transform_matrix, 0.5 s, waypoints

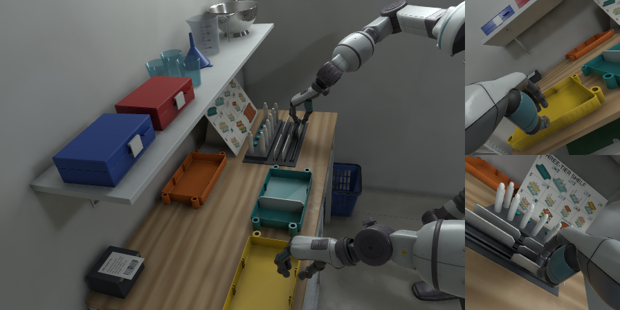R 597 -479 65, 0 -1 -100, 94 -35 1, 0, tips 21 48 152, 33 67 154, 9 67 153. L 774 357 88, 32 -11 -94, -89 32 -34, 20, tips 21 -38 153, 34 -78 155, 9 -79 155. Base. Camera 870 963 883, 4 -83 -55, -99 3 -12
right matrix: 0.348 0.937 0.004 0.597 0.937 -0.348 -0.007 -0.479 -0.005 0.006 -1.000 0.065; gripper: 0.000; thumb: 0.021 0.048 0.152; index: 0.033 0.067 0.154; middle: 0.009 0.067 0.153
left matrix: -0.334 -0.886 0.320 0.774 -0.942 0.316 -0.109 0.357 -0.004 -0.338 -0.941 0.088; gripper: 0.020; thumb: 0.021 -0.038 0.153; index: 0.034 -0.078 0.155; middle: 0.009 -0.079 0.155
base: 0.000 0.000 0.000

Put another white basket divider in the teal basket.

right matrix: 0.349 0.937 -0.001 0.598 0.937 -0.349 -0.001 -0.479 -0.001 -0.001 -1.000 0.084; thumb: 0.023 0.064 0.147; index: 0.032 0.061 0.151; middle: 0.009 0.060 0.150
left matrix: -0.334 -0.886 0.321 0.774 -0.942 0.316 -0.109 0.357 -0.004 -0.339 -0.941 0.089; index: 0.034 -0.078 0.154; middle: 0.009 -0.078 0.155
